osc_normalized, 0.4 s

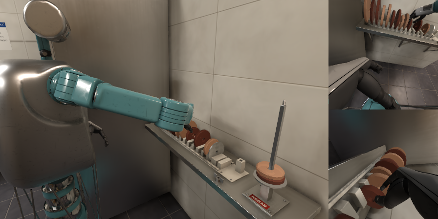R 612 -280 98, 57 -17 -81, 31 95 1, 10, tips 16 29 124, 15 64 126, 7 43 74. L 225 51 57, -29 -70 -65, -90 -3 44, 96, tips 15 12 123, 21 -106 124, 4 -106 125. Base. Camera -135 -791 509, 69 65 -31, 68 -73 -2

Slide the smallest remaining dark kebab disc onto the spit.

[0.022, -0.010, -0.030, 0.000, 0.000, 0.000, 0.78, 0.000, 0.000, 0.000, 0.000, 0.000, 0.000, 0.000, 0.000, 0.000, 0.000, 0.000, 0.000, 0.000, 0.000, 0.000, -1.00, 0.000, 0.000, 0.000, 0.000, 0.000, 0.000, 0.000, 0.000, 0.000, 0.000, 0.000, 0.000]
